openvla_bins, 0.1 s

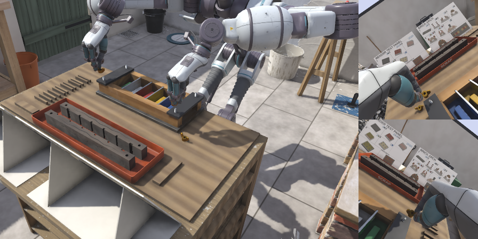R -337 -218 1281, -9 84 54, -57 40 -72, 0, tips 21 48 153, 25 66 155, 9 55 79. L -6 -69 1100, -10 83 55, 64 -36 68, 0, tips 21 -50 153, 25 -68 155, 9 -56 78. Base. Camera 1571, 4 -80 -60

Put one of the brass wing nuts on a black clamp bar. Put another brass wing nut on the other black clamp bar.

129 128 128 128 128 128 0 128 128 128 128 128 128 128 128 128 128 128 128 128 126 127 1 128 128 128 128 128 128 128 128 128 128 128 128
